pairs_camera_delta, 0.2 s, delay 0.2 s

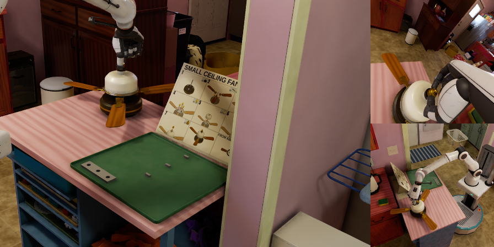R -250 -220 1806, -7 91 42, 2 -42 91, 8, tips 25 45 154, 25 87 156, 9 62 94, -14 57 84, -30 57 76. Base. Camera 765, 6 -90 -42

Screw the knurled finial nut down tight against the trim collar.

position x=+1 y=+1 z=-1 rotation rx=-1.4 ry=+21.4 rz=+9.2 grip=-8 thumb thumb_x=+1 thumb_y=+5 thumb_z=-2 index index_x=+1 index_y=-6 index_z=-2 middle middle_x=+0 middle_y=+2 middle_z=-5 ring ring_x=+0 ring_y=+2 ring_z=-4 little little_x=+0 little_y=+2 little_z=-4 | base forward=+0 left=+0 turn_left=+0.0
